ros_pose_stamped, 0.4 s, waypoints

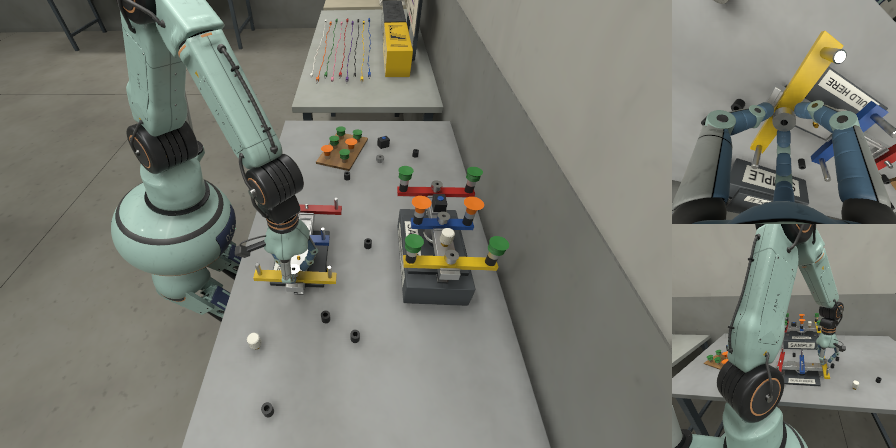R 301 -235 103, 0 0 -100, -1 100 0, 29, tips 0 -22 147, 19 11 147, -20 11 147. Base. Camera 451 -675 723, -8 68 -73, 100 8 -3
pose: {position: {x: 0.3013, y: -0.2348, z: 0.1032}, orientation: {x: -0.007, y: 1.000, z: 0.000, w: 0.000}}
gripper: {position: 0.0289}
thumb: {thumb_x: 0.0000, thumb_y: -0.0223, thumb_z: 0.1466}
index: {index_x: 0.0194, index_y: 0.0113, index_z: 0.1470}
middle: {middle_x: -0.0198, middle_y: 0.0110, middle_z: 0.1468}
base: {forward: 0.0000, left: 0.0000, turn_left: 0.000}

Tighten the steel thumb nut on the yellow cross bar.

pose: {position: {x: 0.3009, y: -0.2343, z: 0.1030}, orientation: {x: -0.274, y: 0.962, z: -0.001, w: 0.003}}
gripper: {position: 0.0085}
thumb: {thumb_x: 0.0000, thumb_y: -0.0162, thumb_z: 0.1466}
index: {index_x: 0.0144, index_y: 0.0083, index_z: 0.1470}
middle: {middle_x: -0.0140, middle_y: 0.0078, middle_z: 0.1468}
base: {forward: 0.0001, left: 0.0000, turn_left: 0.000}
